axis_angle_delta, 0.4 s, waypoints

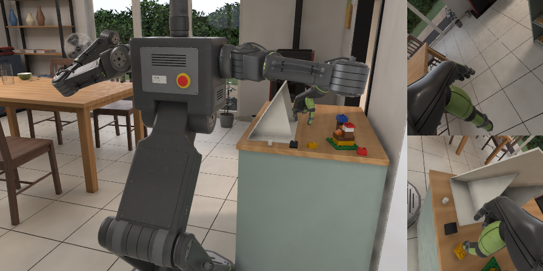R 281 -396 923, 0 1 -100, 60 80 0, 32, tips 15 15 125, 15 79 125, 7 44 75, -10 40 66, -22 39 60. L 387 444 1028, 0 0 -100, -100 0 0, 96, tips 15 12 123, 21 -106 124, 4 -106 125, -13 -107 122, -28 -104 102. Base. Camera -1017 -465 1265, 89 33 -31, 35 -94 0

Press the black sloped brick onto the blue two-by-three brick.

right position: -0.7 2.0 -3.5; rotation: 0.00 0.00 1.00 25.5; gripper: 3.2; thumb: 0.0 0.0 0.0; index: 0.1 -0.1 0.0; middle: 0.0 0.0 0.0; ring: 0.0 0.0 0.0; little: 0.0 0.0 0.0
left position: 0.0 0.0 0.0; rotation: 0.64 0.76 0.05 0.1
base: 0.0 0.0 0.0
